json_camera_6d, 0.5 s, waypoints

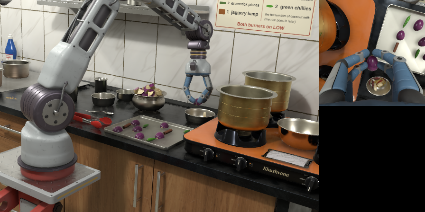R 139 -24 1453, -2 99 11, -96 -5 29, 6, tips 18 -12 145, 18 9 144, -18 20 146, -18 -18 146. Camera 509, 6 -96 -27
{"arm": {"position": [0.139, -0.024, 1.453], "rotation": [-0.292, 0.098, -0.951, -0.956, -0.049, 0.289], "gripper": 0.006, "thumb": [0.018, -0.012, 0.145], "index": [0.018, 0.009, 0.144], "middle": [-0.018, 0.020, 0.146], "ring": [-0.018, -0.018, 0.146]}}

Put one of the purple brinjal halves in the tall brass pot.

{"arm": {"position": [0.289, -0.146, 1.461], "rotation": [-0.124, 0.364, -0.923, -0.961, 0.188, 0.203], "gripper": 0.005, "thumb": [0.018, -0.012, 0.144], "index": [0.018, 0.009, 0.144], "middle": [-0.018, 0.013, 0.144], "ring": [-0.018, -0.011, 0.144]}}
